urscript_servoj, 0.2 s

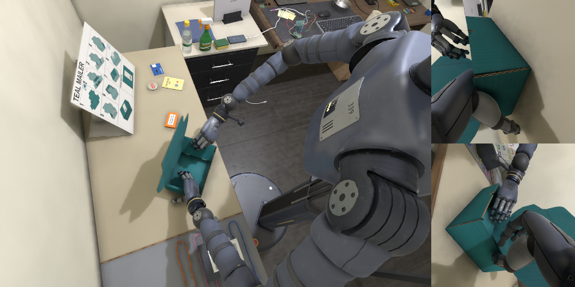R joints 34 33 -83 81 -45 16 44, 439 -5 895, 48 38 -79, -26 92 29, 24, tips 16 19 124, 20 42 110, 4 73 124, -12 74 122, -27 76 109. L joints 4 42 -53 84 -29 1 1, 440 194 840, 74 8 -67, -9 100 2, 93, tips 15 7 124, 21 -101 126, 4 -101 125, -13 -102 122, -27 -101 104. Torso joints 923. Base. Camera 313 380 1747, 6 -44 -90, -92 -38 12
servoj([0.5936, 0.5776, -1.4427, 1.4174, -0.7886, 0.2738, 0.7609]) # right
rq_move(192) # right
set_thumb([0.016, 0.019, 0.124]) # right
set_index([0.020, 0.042, 0.110]) # right
set_middle([0.004, 0.073, 0.124]) # right
set_ring([-0.012, 0.074, 0.122]) # right
set_little([-0.027, 0.076, 0.109]) # right
servoj([0.0785, 0.7298, -0.9254, 1.4686, -0.5094, 0.0174, 0.0105]) # left
rq_move(8) # left
set_thumb([0.015, 0.007, 0.124]) # left
set_index([0.021, -0.101, 0.126]) # left
set_middle([0.004, -0.101, 0.125]) # left
set_ring([-0.013, -0.102, 0.122]) # left
set_little([-0.027, -0.101, 0.104]) # left
set_torso([0.923])
set_base([0.000, 0.000, 0.0000])

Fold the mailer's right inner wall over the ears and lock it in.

servoj([0.5715, 0.5342, -1.4048, 1.3382, -0.7772, 0.3243, 0.7250]) # right
rq_move(127) # right
set_thumb([0.015, 0.016, 0.125]) # right
set_index([0.021, 0.086, 0.125]) # right
set_middle([0.004, 0.076, 0.126]) # right
set_ring([-0.012, 0.078, 0.121]) # right
set_little([-0.027, 0.080, 0.109]) # right
servoj([0.0837, 0.7015, -0.9233, 1.4247, -0.5261, 0.0164, -0.0070]) # left
rq_move(3) # left
set_index([0.028, -0.105, 0.124]) # left
set_ring([-0.012, -0.101, 0.122]) # left
set_torso([0.922])
